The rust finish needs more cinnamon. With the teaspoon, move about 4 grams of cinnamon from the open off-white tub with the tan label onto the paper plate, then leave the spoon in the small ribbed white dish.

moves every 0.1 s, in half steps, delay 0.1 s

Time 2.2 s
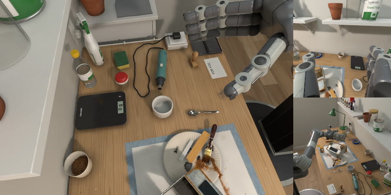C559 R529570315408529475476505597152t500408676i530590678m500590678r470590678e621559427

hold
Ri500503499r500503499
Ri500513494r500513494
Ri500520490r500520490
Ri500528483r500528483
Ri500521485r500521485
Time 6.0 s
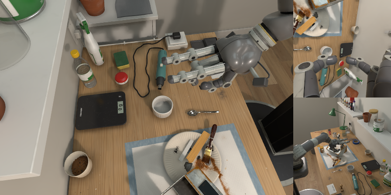C559 R530613325436575485426434485022t500475658i530623659m500520659r470623659e629540416

R510532507525474495500t500501500i500503497m500502500r500503497
R512532508523474493500t500501501i500503497r500503497
R512530508522474490500i500504497m500505502r500504497
R512530508522474490500
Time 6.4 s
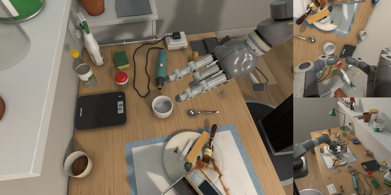C559 R533620327442580487430443458021t500476658i530618663m500520659r470618663e628539414

R512530508521474492500m500501501
R514530509523472495500i500505496r500505496
R514530509521472494500i500505496r500505496
R514530509520472492500
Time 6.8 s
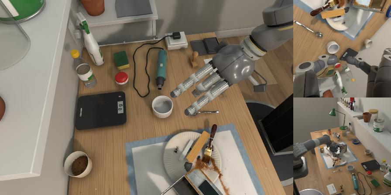C559 R536627329449585490439455435022t500476658i530622660m500521660r470622660e626538412

R516530509518472491500
R516530509518472491500i500502498r500502498
R518530510518472491500
R517530507520470492500
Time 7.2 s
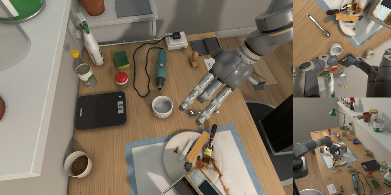C559 R539634331457590492453469418022t500476658i530623659m500521660r470623659e624538412

R518530508517470493500
R520530509515470492500e490510505
R520530511514470490500
R520530509512468489500
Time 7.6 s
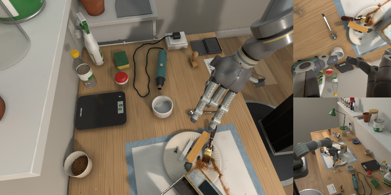C559 R544641333464593494473483405022t500476658i530623659m500521660r470623659e622539411

R521530507512468489500
R522530509514470490500
R522528509512470489500
R523528507512468489500
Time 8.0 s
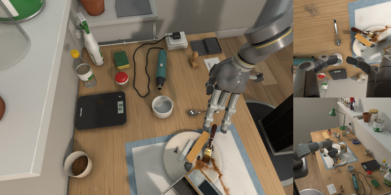C559 R549648335473596495496494400022t500476658i530623659m500521660r470623659e620541412

R524528510510468488500
R524528510508468488500e488518511
R524526510506468487500
R525528508506468487500
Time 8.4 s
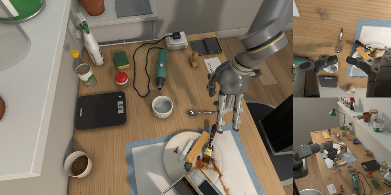C559 R554654337482598496521500402022t500476658i530623659m500521660r470623659e617543413

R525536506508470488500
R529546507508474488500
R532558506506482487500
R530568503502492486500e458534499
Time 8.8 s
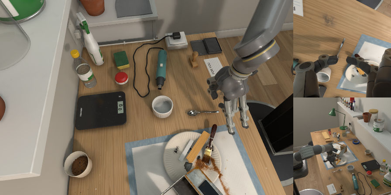C559 R561663339492600499542502409022t500476658i530623659m500521660r470623659e613546413

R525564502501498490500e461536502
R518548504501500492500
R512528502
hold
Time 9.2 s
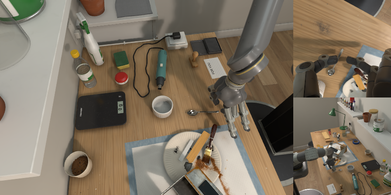C559 R566676339500600500544500410022t500476658i530623659m500521660r470623659e605553413

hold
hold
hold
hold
